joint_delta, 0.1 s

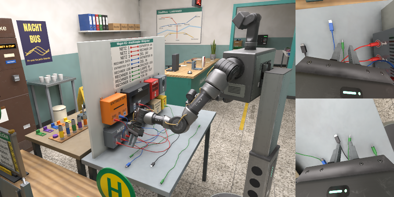R joints 32 8 -61 82 43 -111 100, 516 -148 924, 12 -34 -93, -99 -2 -12, 24. L joints 21 29 9 73 -53 -90 121, 509 572 932, 4 44 -90, 100 -8 0, 23. Torso joints 935. Base. Camera -390 1275 1622, 68 -66 -32, -70 -71 -3

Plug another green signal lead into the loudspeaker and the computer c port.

R506462520407505494520500 L523514435430541529562500 B500500500
